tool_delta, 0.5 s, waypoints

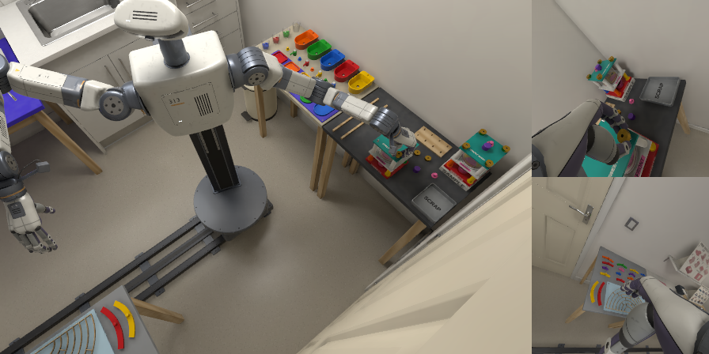R -674 872 312, 0 100 0, 30 0 -95, 96, tips 15 -12 123, 21 106 124, 4 106 125, -13 107 122, -28 104 102. L 448 1098 669, 1 100 1, -100 1 -2, 18, tips 16 -30 124, 24 -62 126, 7 -63 126, -10 -43 56, -22 -42 51. Base. Camera 1276, -5 88 47, 100 6 0

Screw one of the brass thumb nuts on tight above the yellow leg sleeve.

R501501500 L500499501500500500485t501487496i499506498m500508497r500501500l501500501 B500500500
